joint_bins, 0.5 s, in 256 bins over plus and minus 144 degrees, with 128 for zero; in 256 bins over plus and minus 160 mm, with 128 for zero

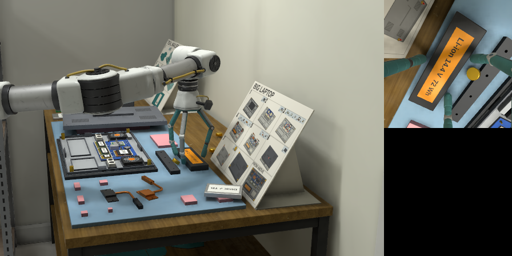R joints 112 28 -90 58 -87 95 32, 745 -149 31, 1 0 -100, -100 3 -1, 85, tips 0 -48 199, 42 25 200, -43 25 199. Torso joints 162. Base. Camera 255 -1649 553, 31 91 -27, 95 -32 1

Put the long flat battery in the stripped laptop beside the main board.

128 128 128 128 128 128 128 104 128 131 128 122 124 128 129 128 128 128 128 128 128
